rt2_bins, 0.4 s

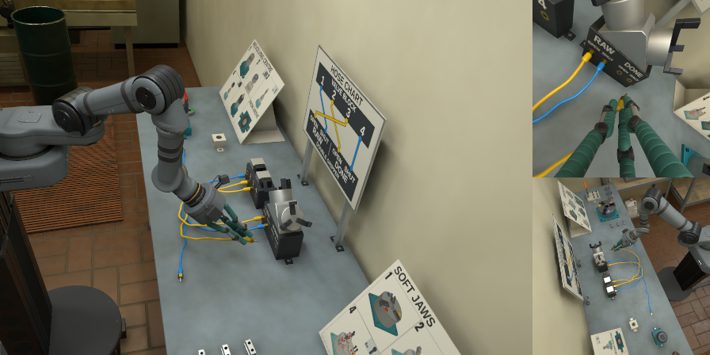R 613 -263 91, 67 -17 -72, 70 -16 69, 16. Base. Camera 325 -1077 1025, 29 72 -63, 95 -29 11

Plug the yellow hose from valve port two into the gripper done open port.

0 155 141 107 122 101 169 255 128 128 128
